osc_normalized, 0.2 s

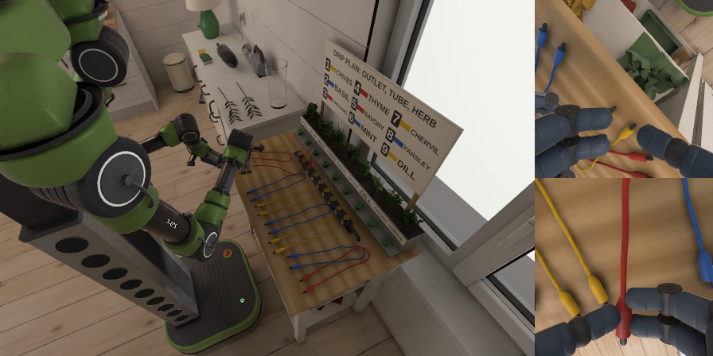R 369 183 817, -2 5 -100, -22 -97 -4, 3, tips 0 -11 126, 12 10 129, -12 10 130. L 270 225 843, 44 -21 -87, -53 73 -44, 18, tips 0 18 129, 12 -17 131, -12 -17 131. Base. Camera 249 -542 1608, 18 62 -77, 92 -37 -9

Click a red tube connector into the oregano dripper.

[0.080, -0.106, 0.237, 0.069, -0.193, 0.104, 1.00, 0.000, 0.000, 0.000, 0.000, 0.000, 0.000, 0.000, 0.000, 0.000, 0.000, 0.000, 0.000, 0.000, 0.000, 0.000, 0.70, 0.000, 0.000, 0.000, 0.000, 0.000, 0.000, 0.000, 0.000, 0.000, 0.000, 0.000, 0.000]
